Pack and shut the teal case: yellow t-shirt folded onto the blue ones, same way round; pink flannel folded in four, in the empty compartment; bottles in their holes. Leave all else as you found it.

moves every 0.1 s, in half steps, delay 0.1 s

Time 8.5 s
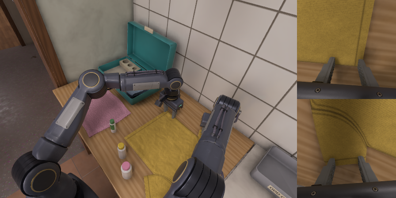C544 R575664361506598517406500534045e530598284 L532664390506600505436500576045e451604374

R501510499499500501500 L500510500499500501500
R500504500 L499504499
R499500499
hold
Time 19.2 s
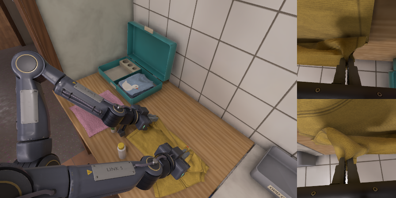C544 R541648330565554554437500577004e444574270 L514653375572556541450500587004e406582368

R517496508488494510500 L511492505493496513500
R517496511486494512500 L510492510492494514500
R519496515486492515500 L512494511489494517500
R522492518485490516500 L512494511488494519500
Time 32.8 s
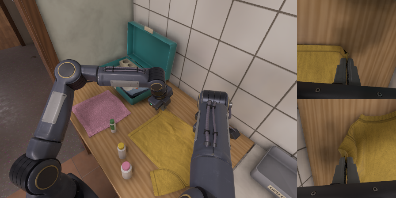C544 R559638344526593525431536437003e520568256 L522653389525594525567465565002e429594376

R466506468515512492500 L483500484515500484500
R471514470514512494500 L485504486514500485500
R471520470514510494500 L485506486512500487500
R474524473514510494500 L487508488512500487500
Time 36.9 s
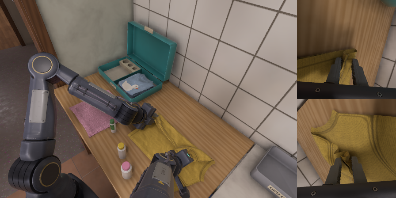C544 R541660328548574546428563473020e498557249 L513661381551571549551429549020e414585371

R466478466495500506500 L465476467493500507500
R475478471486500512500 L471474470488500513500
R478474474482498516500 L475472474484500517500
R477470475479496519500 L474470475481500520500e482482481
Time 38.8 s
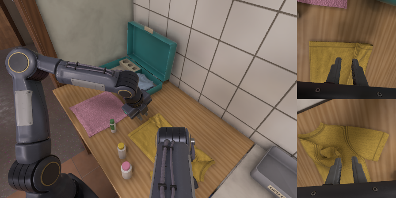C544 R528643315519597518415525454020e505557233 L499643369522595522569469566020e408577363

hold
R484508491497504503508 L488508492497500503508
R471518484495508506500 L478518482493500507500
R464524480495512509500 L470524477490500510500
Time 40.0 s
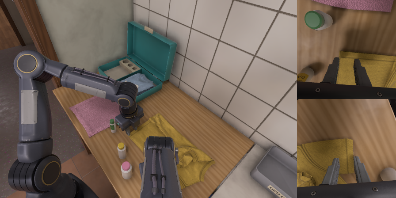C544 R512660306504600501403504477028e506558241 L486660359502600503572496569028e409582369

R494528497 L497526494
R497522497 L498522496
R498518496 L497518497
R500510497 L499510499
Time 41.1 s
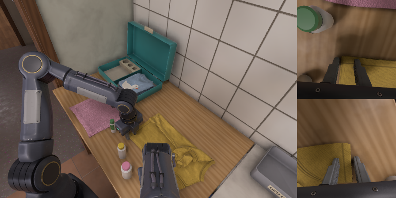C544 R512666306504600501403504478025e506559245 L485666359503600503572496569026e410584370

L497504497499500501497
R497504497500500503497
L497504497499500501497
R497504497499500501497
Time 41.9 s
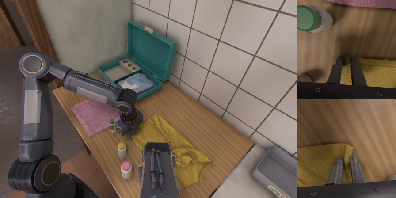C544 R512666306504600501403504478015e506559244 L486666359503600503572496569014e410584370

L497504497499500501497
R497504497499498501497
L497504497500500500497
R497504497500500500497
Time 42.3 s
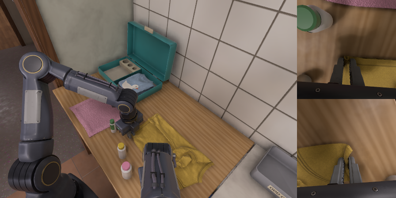C544 R512666306504600501403504477009e506559245 L486666359503600503572496569008e410584370

L496504496499500501497
hold
hold
hold
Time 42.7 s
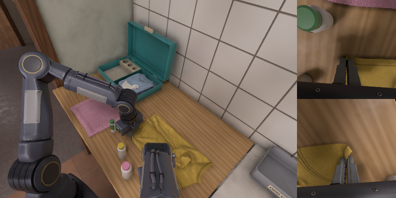C544 R512666306504600501403504478003e506559244 L485666359503600503572496569003e410584370

hold
R500492497499498501497 L497500497499500501497
R501480499499496504500 L497494497497500503500
R501470501499496504500 L499488499496500504500
R504466501497494503504 L500486500496500504504
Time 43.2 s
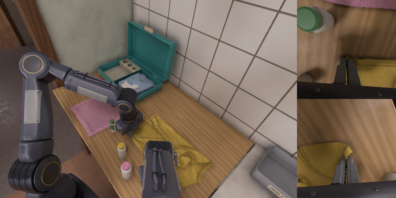C544 R512662306502600500403502476002e506558242 L485665359501600501572499569002e411584370

R507462504497494503500 L500484500496500504500
R507460507499494504500 L501482499496500504500
R510460510499492504500 L503482500496500504500
R513464510497492503500 L504484501495500506500
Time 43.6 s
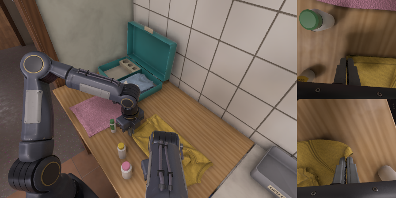C544 R514653309499600498405498470002e507558240 L486661359497600497572504569003e412584370

R516464512496492504500 L504486504495500506500
R517468514497490506500 L504488504495500506500
R520472516497484506500 L506490505492500509500e520520516
R526472522496478507500 L507492507488500513500
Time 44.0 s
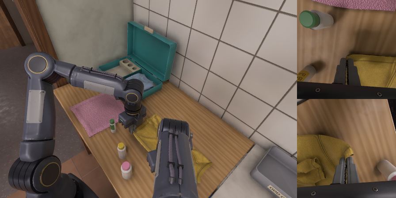C544 R519646312495600495408493460002e509559242 L487658360491599491572513569003e415587372

R533474529497474509500 L509492508486500515500
R536478531497472509500 L513492510488500513500
R539480534496472507500 L514492511488500513500
R541484538495472509500 L515494514486500515500
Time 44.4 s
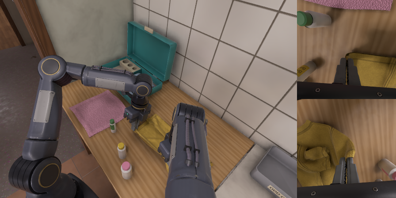C544 R526642319490599491418487445002e514563250 L490657363482597482570525567003e423592375

R539490537496472510500 L515496514486500515500
R538498533497474509500 L513498512489500514500
R535506530496476507500 L513500510489500514500
R534514532495476509500 L513502510486500515500
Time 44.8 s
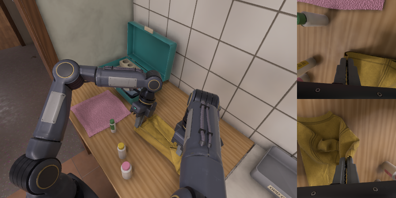C544 R534641327486598485431480430002e520570261 L493657366471592473566539564002e432597377

R534524532495476509500 L512504511488500513500e542520499
R532530530495478509500 L512506511488500513500e541514494
R528534526495480509500 L512506508489500512500e541516494
R528538523496482507500 L510508510490500510500e539518496
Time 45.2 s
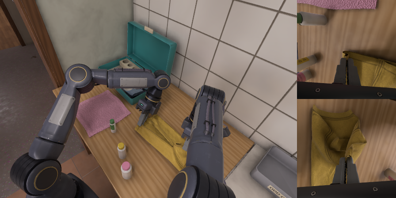C544 R542647334482596478446472421002e525582274 L496658369463586464562552559002e441601377

R523538522497484506500 L509508508490500510500e537520496
R520536519497486506500 L509508505492500509500e537520496
R519534518497486506500 L507510504492500509500e538506486
R517528514499488504500 L504508504493500507500e533492479
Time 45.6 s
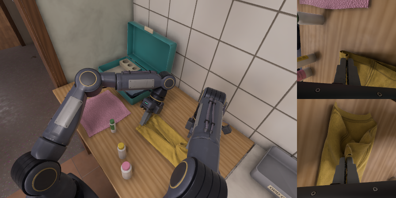C544 R547656339480594473457467416002e528593282 L498660371457580458558560555002e448604375

R509516505499494501500 L503500503e522492485
hold
hold
R499498499 L499500499
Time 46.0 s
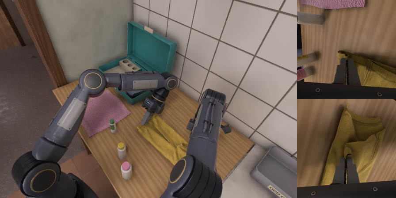C544 R548658340480594472459466415002e528596284 L498660371456579457557562555002e450602373

hold
hold
hold
R500506500500500500518 L501500499500500500518
R501510501
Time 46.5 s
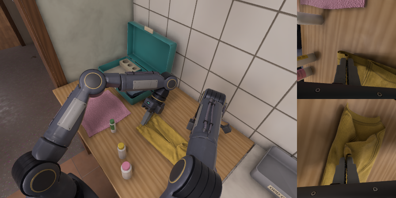C544 R548658340480594472459466415002e528597285 L499661371456579457557562555002e451602373

L500500500
R500500497
hold
hold
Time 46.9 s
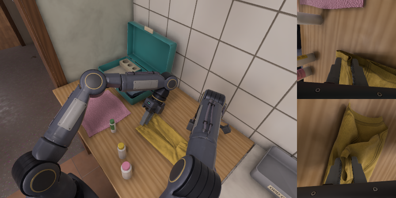C544 R548659340480594472459466415020e528597285 L499661372456579457557562555020e451603373

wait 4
R503500503503500500500 L504498501503500497500
R509500508506500497500 L509500505507500493500
R510500512507500496500 L510500510508500491500
R512498514507502493500 L512500511510500490500
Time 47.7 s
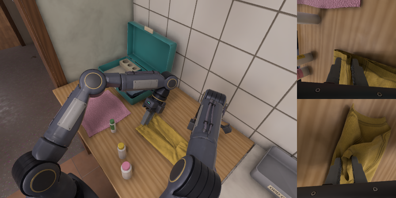C544 R550659342481595475459470414020e528598286 L500661373459582460559557557020e450602373

R513500515507502493500 L515500514511500488500
R515500517508502494500 L515500514512500487500
R515498517510502493500 L515500514514500488500
R513498515511502491500 L513498512515500487500
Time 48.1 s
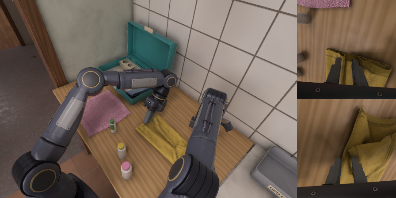C544 R553660347486597481456477413020e528599286 L504661377466589468564546561020e449599372

R509498514511502491500 L513498510514500485500
R506498511511502491500 L510498510514500485500
R505498510510504493500 L507496510514498485500
R503494506508506494500 L506492508512496487500
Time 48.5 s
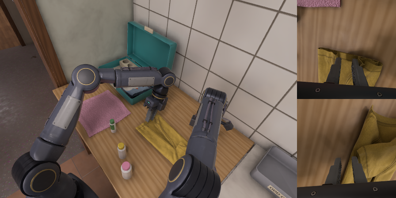C544 R555659350492599489453486413020e527596285 L506661379477595477568533566020e445595372

R500488503508508494500 L503484508511492491500
R499480501507512493500 L499474510513490493500
R499472501505512494500 L495466511510490493500
R499470501506512497500 L492460512510492493500
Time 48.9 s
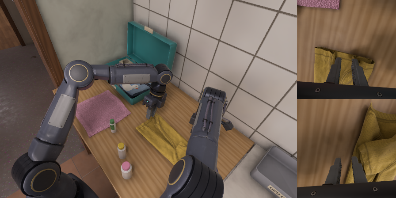C544 R555656351496600494446493416020e526591282 L506656382484597484565523573020e441590370

R499468501506510497500 L492460512508492494500
R499470501504508496500 L492462512507494496500
R499472501503508497500 L492468512507494496500
R499476501503508497500 L493472507507494496500
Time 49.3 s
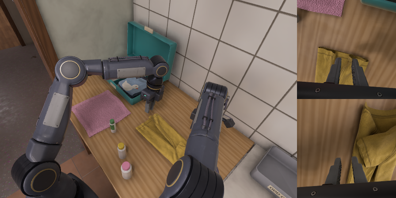C544 R555649352498600498440497420020e525589281 L505648385489599489562516577020e437585368

R499486499 L496482502
hold
hold
hold
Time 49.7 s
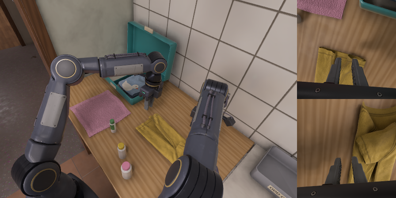C544 R555648352499600498438498421020e524588281 L504646385490599490561514578020e435584367

R496496499500506500510 L489494503501496499500
R490494502500512500500 L478488509501490499500
R486492503501514499500 L471484511501488499500
R487490505501516499500 L469482512503486497500
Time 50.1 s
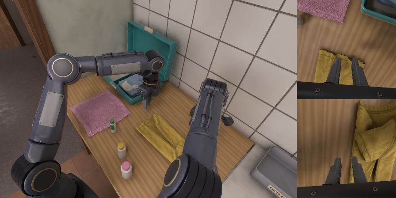C544 R553647353499600499433498426027e523587281 L500644387491599491556512582020e432582366

R485488505500520500500 L466480512503484497500
R483490506500522500500 L464478515503484497500
R480492506500522500500 L461478518503482497500
R479492508500524500500 L461478518503480497500
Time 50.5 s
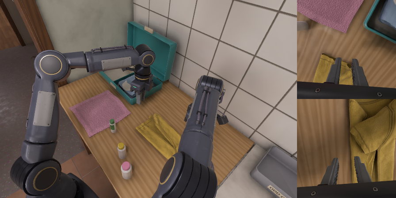C544 R550645354499600499422498438030e521587282 L493640391495600492546509588020e424578364

R478492509501524499500 L459478517504480496500
R476492508501526499500 L459476517504478496500
R473492508500528500500 L457476517504478496500
R473494511500528500500 L459478517503478497500
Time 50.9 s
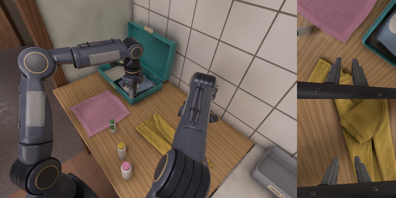C544 R545643357500600499411499454030e518586283 L484636395499600494531506595020e416573360

R472496512500530500500 L459478517504476496500
R472496512501530499500 L459480517506476497500
R469496512501530499500 L461482515506476497500
R468496514500530500500 L464486515504474496500
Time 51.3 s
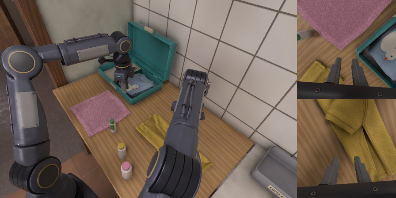C544 R538643360500600500403500476030e514586286 L475632400503600498513502599020e410570355

R468498514500532500500 L466486512504474496500
R467500515501534499500 L468488511504476496500
R465502514501536501500 L468490511503476494500
R464502515501536501500 L469490509501476493500
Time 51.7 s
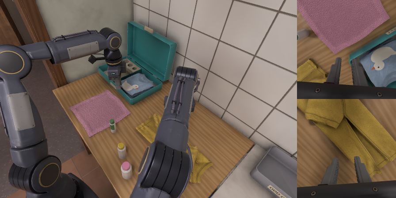C544 R531643364500600500400500502030e510586289 L468630403507600501494499600020e405567350

R464504515500536500500 L472490509503478494500
R464506515500534500500 L473492508501478496500
R464510515500534500500 L475492509501478496500
R462510517500534500500 L476492508503478494500
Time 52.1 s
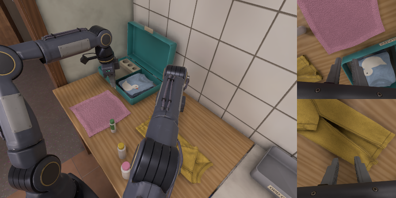C544 R523645368500600500404500528030e505588292 L462628405511599504477499597020e402565346

R462510517500532500500 L476492508503478494500
R464512515500532500500 L480494506503480494500
R465512517501530499500 L482494505501482496500
R467514515503528500500 L483494503501482496500
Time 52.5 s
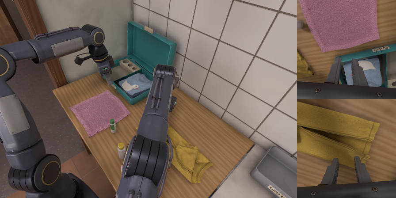C544 R515648372500600499414501551030e500591295 L457627408514599507462499593020e400563342

R468512514501526501500 L484496502501482496500
R469512512500526500500 L487496502501484496500
R472512512500524500500 L490498502501486496500
R473512511500520500500 L492498500501486496500
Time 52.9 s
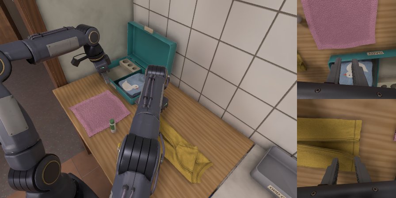C544 R508651376500600500426500567030e496594298 L454627409517598510451500587020e399562339

R478510509500518500500 L493496499501488499500
R479508508500514500500 L493496499501490499500
R486504503501508501500 L496498499
hold
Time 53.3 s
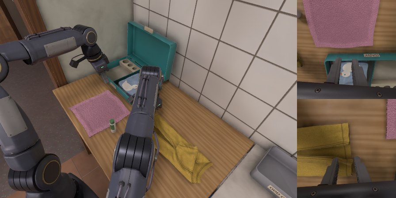C544 R504653378500600500433500574030e494596300 L453626409517598512444500583020e399561338

hold
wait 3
R501496496
hold
hold
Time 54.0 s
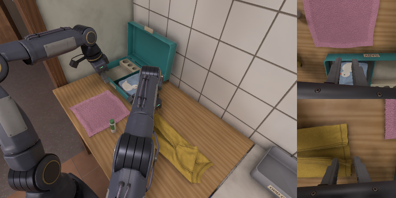C544 R504653378499600500433500574030e494596300 L453626409517598512445500583020e399561338

hold
R500510497499500499500
R500520497
R497528497499500499500
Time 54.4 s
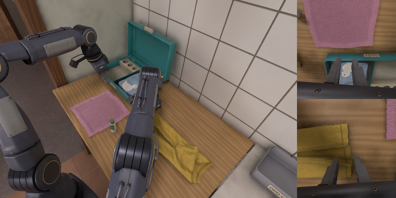C544 R504655378500600499433501574030e494596301 L453627409517598511445500583020e399561338

R498534496500498497500
R498536496500498497500
R499532499499498499500
R499530499
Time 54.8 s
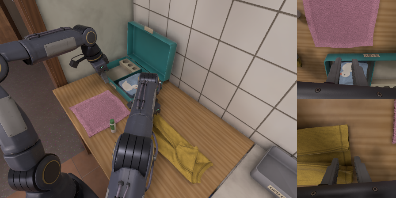C544 R504663378502600498432502573030e494598301 L453626409517598512445500583020e399561338

R500524497499500499500
hold
R500502497
hold
